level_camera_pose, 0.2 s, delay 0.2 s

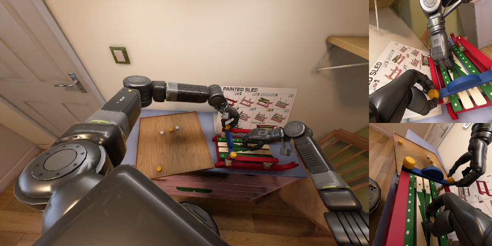R 345 577 336, 0 100 1, -83 0 56, 16, tips 16 31 124, 24 63 125, 7 63 125, -10 40 66, -22 39 59. L 231 510 426, -1 100 0, -99 -1 -14, 19, tips 18 -30 124, 23 -66 126, 5 -62 124, -9 -40 60, -20 -39 54. Base. Head 34 49. Camera 656, 0 75 66, 100 0 0
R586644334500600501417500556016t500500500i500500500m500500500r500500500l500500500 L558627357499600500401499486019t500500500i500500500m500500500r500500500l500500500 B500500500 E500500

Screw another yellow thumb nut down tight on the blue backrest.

R587649333499600500417499556026t497490501i501500500l500500499 L558628357499600500412499548004t498472489i498519493m501512495r500499496l500499497 E499500
